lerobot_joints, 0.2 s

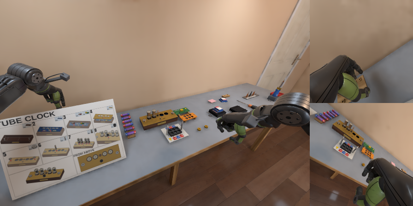R joints 90 59 -74 113 81 -72 25, 480 -196 978, -1 -1 -100, 86 51 -1, 17, tips 17 24 106, 17 70 108, 6 44 74, -10 41 66, -22 39 60. L joints 88 79 -65 81 64 -84 35, 482 589 1013, -2 -1 -100, -80 -60 2, 25, tips 15 -19 124, 15 -74 126, 6 -44 74, -10 -40 66, -21 -39 60. Torso joints 336. Base. Camera 111 18 1327, 84 18 -52, 21 -98 0
{"right_j1.pos": 89.8, "right_j2.pos": 58.9, "right_j3.pos": -73.7, "right_j4.pos": 113.4, "right_j5.pos": 81.0, "right_j6.pos": -71.8, "right_j7.pos": 25.2, "right_grip.pos": 18, "right_thumb_x.pos": 17.2, "right_thumb_y.pos": 24.5, "right_thumb_z.pos": 106.4, "right_index_x.pos": 16.8, "right_index_y.pos": 69.8, "right_index_z.pos": 108.1, "right_middle_x.pos": 6.4, "right_middle_y.pos": 43.6, "right_middle_z.pos": 73.8, "right_ring_x.pos": -10.3, "right_ring_y.pos": 40.5, "right_ring_z.pos": 66.2, "right_little_x.pos": -21.7, "right_little_y.pos": 38.6, "right_little_z.pos": 59.8, "left_j1.pos": 87.7, "left_j2.pos": 78.7, "left_j3.pos": -64.6, "left_j4.pos": 81.1, "left_j5.pos": 64.1, "left_j6.pos": -83.8, "left_j7.pos": 35.0, "left_grip.pos": 26, "left_thumb_x.pos": 15.1, "left_thumb_y.pos": -18.8, "left_thumb_z.pos": 124.3, "left_index_x.pos": 14.8, "left_index_y.pos": -74.4, "left_index_z.pos": 125.6, "left_middle_x.pos": 6.0, "left_middle_y.pos": -43.6, "left_middle_z.pos": 73.8, "left_ring_x.pos": -9.7, "left_ring_y.pos": -39.9, "left_ring_z.pos": 66.2, "left_little_x.pos": -20.9, "left_little_y.pos": -38.7, "left_little_z.pos": 59.9, "t1.pos": 335.5, "forward.pos": 0.0, "left.pos": 0.0, "turn_left.pos": 0.0}

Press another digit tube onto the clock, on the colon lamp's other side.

{"right_j1.pos": 89.7, "right_j2.pos": 58.9, "right_j3.pos": -73.7, "right_j4.pos": 113.3, "right_j5.pos": 81.0, "right_j6.pos": -71.8, "right_j7.pos": 25.1, "right_grip.pos": 18, "right_thumb_x.pos": 17.1, "right_thumb_y.pos": 23.9, "right_thumb_z.pos": 106.6, "right_index_x.pos": 16.6, "right_index_y.pos": 69.6, "right_index_z.pos": 108.0, "right_middle_x.pos": 6.4, "right_middle_y.pos": 44.0, "right_middle_z.pos": 73.1, "right_ring_x.pos": -10.4, "right_ring_y.pos": 40.6, "right_ring_z.pos": 66.2, "right_little_x.pos": -21.4, "right_little_y.pos": 38.6, "right_little_z.pos": 59.9, "left_j1.pos": 87.7, "left_j2.pos": 78.6, "left_j3.pos": -64.6, "left_j4.pos": 81.1, "left_j5.pos": 64.1, "left_j6.pos": -83.8, "left_j7.pos": 35.0, "left_grip.pos": 26, "left_thumb_x.pos": 14.7, "left_thumb_y.pos": -18.5, "left_thumb_z.pos": 124.4, "left_index_x.pos": 14.7, "left_index_y.pos": -74.0, "left_index_z.pos": 125.6, "left_middle_x.pos": 5.9, "left_middle_y.pos": -43.8, "left_middle_z.pos": 74.2, "left_ring_x.pos": -9.8, "left_ring_y.pos": -39.9, "left_ring_z.pos": 66.1, "left_little_x.pos": -20.6, "left_little_y.pos": -38.6, "left_little_z.pos": 60.0, "t1.pos": 335.5, "forward.pos": -18.3, "left.pos": 48.6, "turn_left.pos": -0.1}
